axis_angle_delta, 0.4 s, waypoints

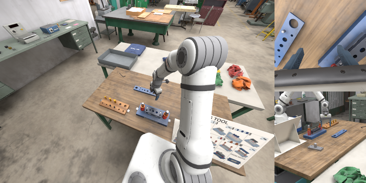R 482 249 120, -1 -1 -100, -70 -72 1, 82. Base. Camera -8 182 766, 56 26 -79, 42 -91 0

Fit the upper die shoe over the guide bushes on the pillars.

position: 7.0 8.5 -4.4; rotation: 0.00 -0.01 -1.00 29.1
base: 0.0 0.0 0.0
